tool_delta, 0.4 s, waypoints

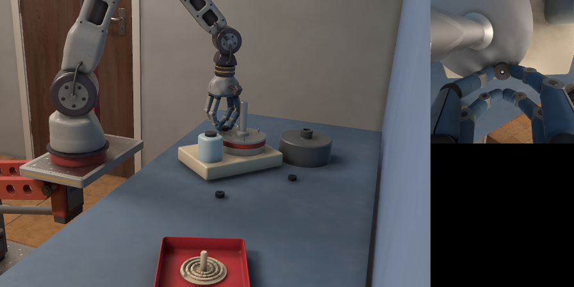R 38 446 1408, -1 100 0, -87 0 -50, 18, tips 17 -16 147, 18 18 147, -18 6 143, -18 -6 143. Camera 551, 1 34 94, 100 -4 0

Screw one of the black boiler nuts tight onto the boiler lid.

R501498500500500514485t501509497i499486495m500495498r500504498
